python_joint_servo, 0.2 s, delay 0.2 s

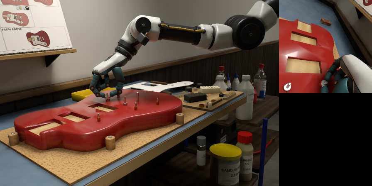R joints 43 9 57 19 -61 -11, 668 -287 59, 4 9 -99, 99 9 5, 5, tips 17 33 106, 18 60 108, 6 45 62, -10 43 56, -22 42 51. Torso joints 442. Base. Camera 736 479 258, -21 -95 -24, -97 22 -4
arm.servo_j([0.756, 0.164, 0.987, 0.336, -1.072, -0.194])
arm.gripper.move(0.005)
arm.move_thumb(0.017, 0.033, 0.106)
arm.move_index(0.018, 0.060, 0.108)
arm.move_middle(0.006, 0.045, 0.062)
arm.move_ring(-0.010, 0.043, 0.056)
arm.move_little(-0.022, 0.042, 0.051)
torso.move(0.442)
base.move(0.000, 0.000, 0.000)

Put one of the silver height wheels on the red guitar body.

arm.servo_j([0.755, 0.164, 0.987, 0.336, -1.071, -0.195])
arm.gripper.move(0.013)
arm.move_thumb(0.017, 0.028, 0.106)
arm.move_index(0.017, 0.067, 0.108)
arm.move_middle(0.006, 0.044, 0.067)
arm.move_ring(-0.010, 0.042, 0.058)
arm.move_little(-0.022, 0.042, 0.054)
